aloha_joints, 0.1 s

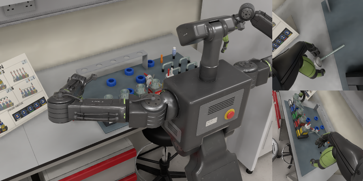R joints 86 94 -50 127 118 -81 -6, 308 -303 283, 1 1 -100, 70 72 1, 50, tips 15 14 124, 24 79 125, 7 79 125, -10 40 66, -21 39 59. L joints 97 63 -113 99 72 -61 62, 489 351 26, -27 -11 -96, -90 -32 29, 52, tips 15 -13 124, 24 -80 125, 6 -81 125, -10 -40 66, -21 -39 59. Torso joints 459. Base. Camera -669 663 1038, 70 -38 -60, -49 -87 -2
[1.690, 1.107, -1.974, 1.721, 1.259, -1.068, 1.076, 0.55, 0.015, -0.013, 0.124, 0.024, -0.080, 0.125, 0.006, -0.081, 0.125, -0.010, -0.040, 0.066, -0.021, -0.039, 0.059, 1.506, 1.636, -0.870, 2.214, 2.061, -1.411, -0.101, 0.52, 0.015, 0.014, 0.124, 0.024, 0.079, 0.125, 0.007, 0.079, 0.125, -0.010, 0.040, 0.066, -0.021, 0.039, 0.059, 0.459, 0.000, 0.000, 0.000]

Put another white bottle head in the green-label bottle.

[1.691, 1.107, -1.973, 1.722, 1.260, -1.070, 1.075, 0.45, 0.015, -0.018, 0.124, 0.024, -0.075, 0.125, 0.006, -0.076, 0.125, -0.010, -0.040, 0.066, -0.021, -0.039, 0.060, 1.506, 1.635, -0.870, 2.214, 2.061, -1.411, -0.101, 0.52, 0.015, 0.015, 0.125, 0.024, 0.079, 0.125, 0.006, 0.080, 0.125, -0.010, 0.040, 0.066, -0.020, 0.039, 0.059, 0.459, 0.000, 0.000, 0.000]
